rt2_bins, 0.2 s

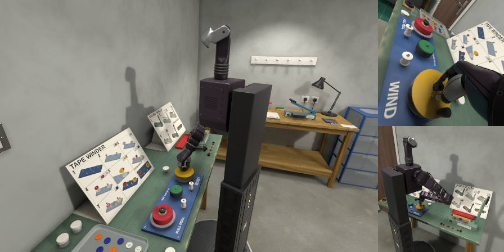R 183 98 81, -1 0 -100, 31 95 0, 13, tips 14 21 105, 14 54 105, 5 38 59, -8 35 51, -18 34 48. Base. Camera -344 758 686, 56 -74 -38, -80 -61 1

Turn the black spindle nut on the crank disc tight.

0 128 128 128 128 128 128 196 126 119 129 127 137 129 128 128 128 128 128 128 128 128 128 128 128 128
